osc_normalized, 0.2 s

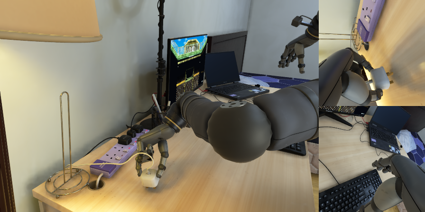R 545 63 291, 0 0 -100, 100 0 0, 96, tips 15 -12 123, 21 106 124, 4 106 125, -13 107 122, -28 104 102. L 272 655 56, -62 18 -77, -43 -89 14, 24, tips 15 -20 125, 15 -74 126, 6 -44 65, -10 -42 58, -22 -41 53. Camera -269 726 452, 93 -16 -34, -16 -99 2

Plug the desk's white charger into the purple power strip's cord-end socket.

[0.000, 0.000, 0.000, 0.000, 0.000, 0.000, -1.00, 0.000, 0.000, 0.000, 0.000, 0.000, 0.000, 0.000, 0.000, 0.000, 0.000, 0.000, 0.000, 0.000, 0.000, 0.000, 0.005, 0.011, -0.021, 0.150, 0.119, 0.096, 0.82, 0.000, 0.000, 0.000, 0.000, 0.000, 0.000, 0.000, 0.000, 0.000, 0.000, 0.000, 0.000, 0.000, 0.000, 0.000]
